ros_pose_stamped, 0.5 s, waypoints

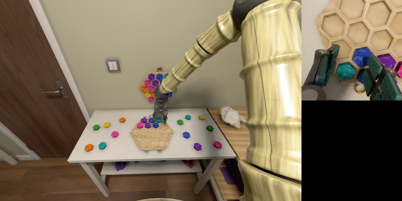R 679 -211 70, 1 -1 -100, 20 98 0, 57. Base. Head -13 36. Camera 135 -19 660, 79 -18 -59, -22 -97 0
pose: {position: {x: 0.6788, y: -0.2106, z: 0.0697}, orientation: {x: 0.099, y: 0.995, z: -0.002, w: 0.006}}
gripper: {position: 0.0570}
base: {forward: 0.0000, left: 0.0000, turn_left: 0.000}
head: {pan: -0.227, tilt: 0.634}

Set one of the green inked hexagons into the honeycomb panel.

pose: {position: {x: 0.6730, y: -0.3723, z: 0.0582}, orientation: {x: 0.109, y: 0.994, z: -0.003, w: 0.002}}
